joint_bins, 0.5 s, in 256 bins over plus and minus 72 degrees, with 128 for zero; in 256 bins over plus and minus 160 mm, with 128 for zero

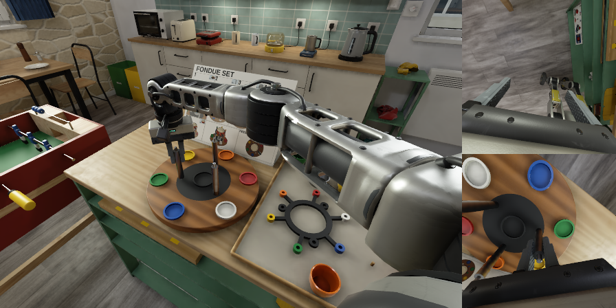R joints 83 17 -86 38 -96 86 -140, 613 -201 110, 0 0 -100, 31 95 0, 17. L joints 117 78 -94 121 -73 107 -135, 330 330 287, 0 0 -100, 0 -100 0, 110. Torso joints 439. Base. Head -34 37. Camera 112 -49 506, 66 -45 -61, -56 -83 0

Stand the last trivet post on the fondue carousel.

128 128 128 128 128 128 138 0 128 128 128 128 128 128 128 255 128 128 128 128 128 128
